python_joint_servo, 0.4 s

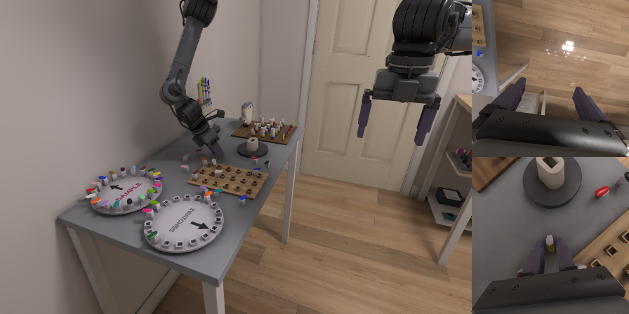R joints -29 44 -15 71 -61 -23 95, -4 -410 28, -40 26 -88, 53 85 1, 26. L joints -3 32 -66 130 45 -103 25, 202 100 265, 0 0 -100, 0 100 0, 94. Torso joints 743. Base. Camera 772 13 477, -81 -36 -47, -40 92 -2
right.servo_j([-0.514, 0.760, -0.260, 1.241, -1.056, -0.407, 1.663])
right.gripper.move(0.026)
left.servo_j([-0.057, 0.551, -1.152, 2.263, 0.790, -1.798, 0.435])
left.gripper.move(0.094)
torso.move(0.743)
base.move(0.000, 0.000, 0.000)

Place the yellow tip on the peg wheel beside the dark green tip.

right.servo_j([-0.492, 0.746, -0.275, 1.202, -1.042, -0.407, 1.639])
left.servo_j([-0.058, 0.550, -1.151, 2.263, 0.790, -1.797, 0.434])
